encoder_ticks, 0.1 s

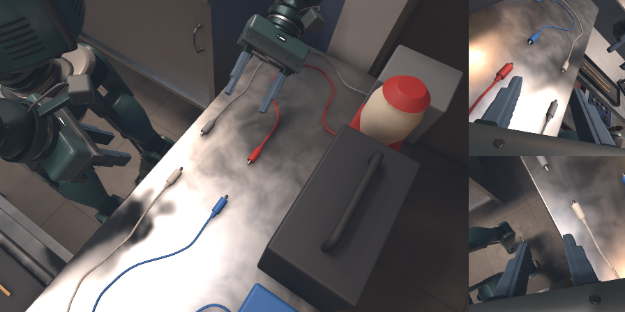R joints 57 49 -28 133 -85 100 6, 353 -142 1129, 19 48 -86, 93 -38 -1, 38. L joints 78 45 -73 93 -49 58 -30, 488 49 1118, -5 -88 -46, -90 -16 40, 56. Torso joints 437. Camera 616 -280 1566, -19 43 -88, 89 45 3
2696,2601,1730,3560,1076,3183,2118,38,2938,2559,1218,3110,1495,2708,1701,56,437

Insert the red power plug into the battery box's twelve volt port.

2697,2601,1730,3560,1076,3182,2118,38,3018,2476,1180,3018,1386,2842,1583,56,437
